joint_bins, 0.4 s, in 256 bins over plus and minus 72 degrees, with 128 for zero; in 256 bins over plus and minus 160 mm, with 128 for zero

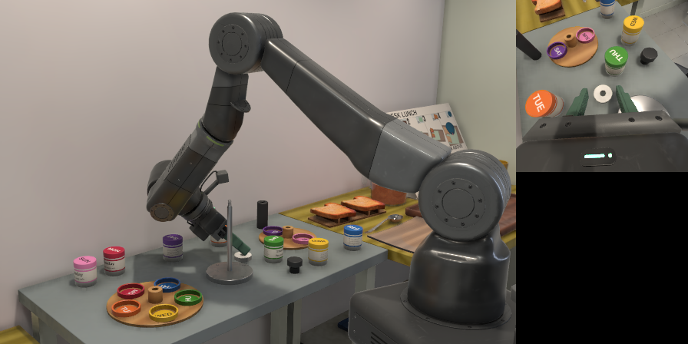R joints -36 67 74 -35 74 -30, 566 148 830, -3 -71 -70, -100 5 0, 52. Torso joints 486. Camera -567 652 1309, 87 -42 -24, -43 -90 1

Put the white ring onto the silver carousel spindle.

129 130 129 127 125 129 120 128
